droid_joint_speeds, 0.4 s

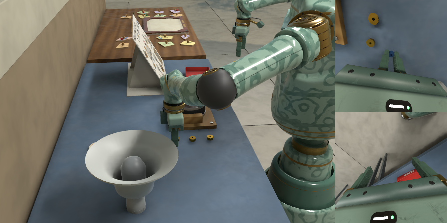R joints 39 91 -44 121 112 -93 59, 353 -433 136, 0 0 -100, 0 100 0, 110. L joints 80 58 -98 109 97 -84 104, 430 286 39, 0 -1 -100, -43 90 -1, 14. Torso joints 311. Base. Camera 86 1215 688, 32 -82 -47, -93 -36 -1

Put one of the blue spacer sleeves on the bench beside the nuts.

[0.00, 0.00, 0.00, 0.00, 0.00, 0.00, 0.00, 0.00, -0.11, -0.05, -0.01, -0.10, -0.12, 0.12, -0.06, 1.00, 0.000, 0.000, 0.000, 0.000]
